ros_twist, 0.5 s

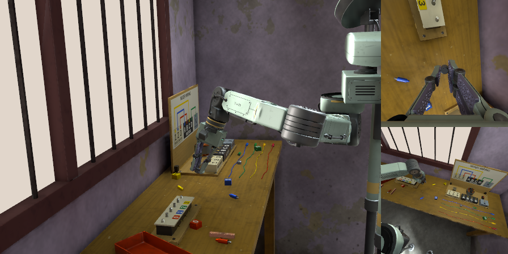R 678 95 113, 36 7 -93, 92 -21 34, 16. Base. Camera 307 1441 556, 28 -94 -21, -96 -27 -4

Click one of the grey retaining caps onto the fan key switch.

twist: {linear: {x: 0.052, y: 0.187, z: -0.013}, angular: {x: -0.10, y: 0.40, z: 0.24}}
gripper: {position: 0.000}
cmd_vel: {linear: {x: 0.000, y: 0.000}, angular: {z: 0.000}}
